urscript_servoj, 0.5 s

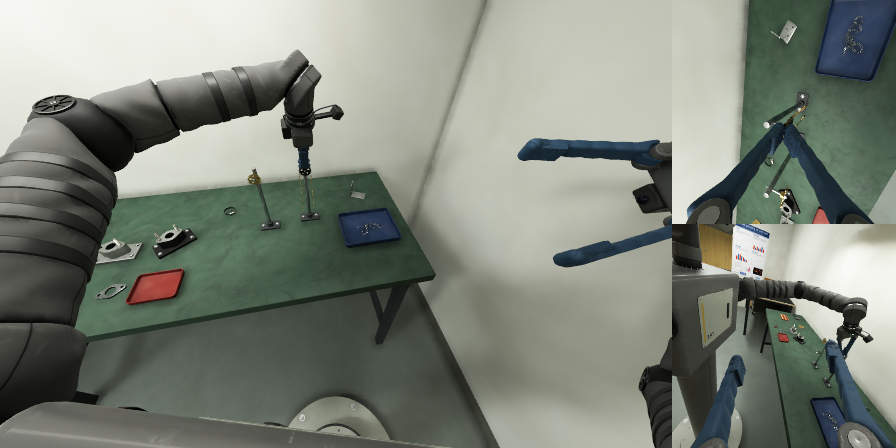R joints 30 46 21 124 -82 111 -83, 329 -227 1261, -1 98 -22, 90 11 43, 124. L joints 103 27 -95 81 -132 102 -51, 686 156 1083, 37 11 -92, -89 -26 -39, 1. Camera 101 7 1429, 70 6 -71, 9 -100 0
servoj([0.5274, 0.7943, 0.3689, 2.1669, -1.4258, 1.9353, -1.4544]) # right
rq_move(0) # right
servoj([1.8004, 0.4695, -1.6600, 1.4145, -2.3030, 1.7876, -0.8971]) # left
rq_move(253) # left

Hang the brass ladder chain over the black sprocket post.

servoj([1.7983, 0.4708, -1.6607, 1.4155, -2.3036, 1.7858, -0.8966]) # left
rq_move(255) # left
